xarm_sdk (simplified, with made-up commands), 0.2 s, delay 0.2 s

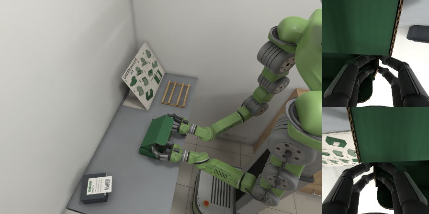R 519 -83 109, 99 -12 4, 12 99 5, 0, tips 19 -8 146, 18 5 146, -18 6 146, -18 -7 146. L 532 108 110, 100 -2 4, 2 100 -5, 0, tips 18 10 146, 18 -3 145, -18 -6 146, -18 7 145. Base. Camera 366 562 1016, 17 -62 -77, -97 -26 -1
right.set_servo_cartesian([518.8, -83.2, 109.1, 52.8, 86.5, 45.8])
right.set_gripper_position(0)
right.move_thumb(18.6, -7.7, 145.9)
right.move_index(18.4, 5.3, 145.6)
right.move_middle(-18.4, 6.1, 145.8)
right.move_ring(-18.4, -6.5, 145.5)
left.set_servo_cartesian([532.4, 107.6, 110.4, -53.8, 86.2, -54.9])
left.set_gripper_position(0)
left.move_thumb(18.5, 9.9, 146.3)
left.move_index(18.4, -3.3, 145.3)
left.move_middle(-18.4, -6.4, 145.8)
left.move_ring(-18.4, 6.8, 145.5)
base.move(0.0, 0.0, 0.0)

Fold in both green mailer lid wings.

right.set_servo_cartesian([519.4, -82.4, 106.0, 64.9, 86.9, 58.0])
right.move_thumb(18.7, 11.0, 136.2)
right.move_index(18.4, -19.4, 130.8)
right.move_middle(-18.4, -20.9, 130.1)
right.move_ring(-18.4, 19.6, 130.0)
left.set_servo_cartesian([531.6, 109.5, 106.3, -62.0, 86.7, -63.2])
left.set_gripper_position(16)
left.move_thumb(18.4, 13.2, 145.9)
left.move_index(18.4, -6.0, 145.3)
left.move_middle(-18.4, -9.0, 145.8)
left.move_ring(-18.4, 9.9, 145.6)
base.move(0.1, 0.0, 0.0)
